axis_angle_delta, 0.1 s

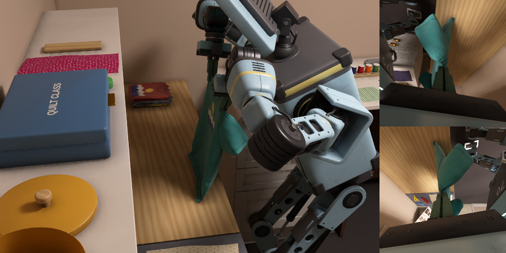R 306 -128 342, 16 42 -89, -98 -3 -19, 2. L 312 82 342, 15 -43 -89, 99 0 17, 2. Base. Camera 601 1244 990, -13 -85 -52, -99 16 -1

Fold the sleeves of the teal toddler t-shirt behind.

right position: -0.7 0.0 1.7; rotation: 0.09 0.63 -0.77 0.7; gripper: 0.2
left position: -0.7 0.0 1.7; rotation: -0.94 0.33 0.05 0.2; gripper: 0.0
base: 0.0 0.0 0.0
